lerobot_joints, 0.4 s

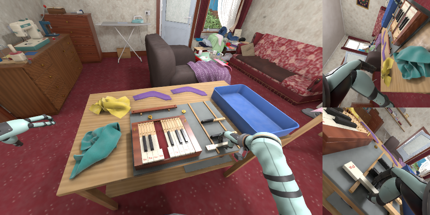R joints -4 31 23 127 67 -94 28, 392 -400 31, 6 -1 -100, 100 3 6, 20, tips 13 23 104, 20 56 105, 5 55 105. L joints 8 72 17 129 93 -66 -4, 466 326 214, 49 10 -87, -58 78 -24, 81, tips 13 10 103, 18 -89 104, 3 -90 105. Torso joints 202. Base. Head -12 33. Camera 171 -18 548, 71 -17 -69, -20 -98 4
{"right_j1.pos": -3.9, "right_j2.pos": 30.7, "right_j3.pos": 23.1, "right_j4.pos": 127.5, "right_j5.pos": 67.2, "right_j6.pos": -94.4, "right_j7.pos": 28.2, "right_grip.pos": 25, "right_thumb_x.pos": 13.0, "right_thumb_y.pos": 23.0, "right_thumb_z.pos": 104.0, "right_index_x.pos": 19.7, "right_index_y.pos": 56.0, "right_index_z.pos": 105.0, "right_middle_x.pos": 5.1, "right_middle_y.pos": 55.4, "right_middle_z.pos": 105.1, "left_j1.pos": 7.9, "left_j2.pos": 72.1, "left_j3.pos": 16.8, "left_j4.pos": 128.7, "left_j5.pos": 92.6, "left_j6.pos": -65.8, "left_j7.pos": -3.6, "left_grip.pos": 100, "left_thumb_x.pos": 12.8, "left_thumb_y.pos": 10.4, "left_thumb_z.pos": 103.3, "left_index_x.pos": 17.8, "left_index_y.pos": -89.1, "left_index_z.pos": 104.2, "left_middle_x.pos": 3.4, "left_middle_y.pos": -89.6, "left_middle_z.pos": 105.2, "t1.pos": 202.5, "forward.pos": 0.0, "left.pos": 0.0, "turn_left.pos": 0.0, "pan.pos": -12.0, "tilt.pos": 33.4}

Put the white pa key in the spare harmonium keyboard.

{"right_j1.pos": -3.9, "right_j2.pos": 30.7, "right_j3.pos": 23.1, "right_j4.pos": 127.5, "right_j5.pos": 67.2, "right_j6.pos": -94.4, "right_j7.pos": 28.2, "right_grip.pos": 0, "right_thumb_x.pos": 13.0, "right_thumb_y.pos": 31.6, "right_thumb_z.pos": 104.3, "right_index_x.pos": 18.0, "right_index_y.pos": 47.5, "right_index_z.pos": 105.2, "right_middle_x.pos": 3.2, "right_middle_y.pos": 47.2, "right_middle_z.pos": 104.6, "left_j1.pos": 7.9, "left_j2.pos": 72.1, "left_j3.pos": 16.8, "left_j4.pos": 128.7, "left_j5.pos": 92.6, "left_j6.pos": -65.8, "left_j7.pos": -3.6, "left_grip.pos": 100, "left_thumb_x.pos": 12.7, "left_thumb_y.pos": 10.2, "left_thumb_z.pos": 103.3, "left_index_x.pos": 17.8, "left_index_y.pos": -89.0, "left_index_z.pos": 104.3, "left_middle_x.pos": 3.4, "left_middle_y.pos": -89.4, "left_middle_z.pos": 105.3, "t1.pos": 202.5, "forward.pos": 0.0, "left.pos": 0.0, "turn_left.pos": 0.0, "pan.pos": -11.9, "tilt.pos": 33.5}
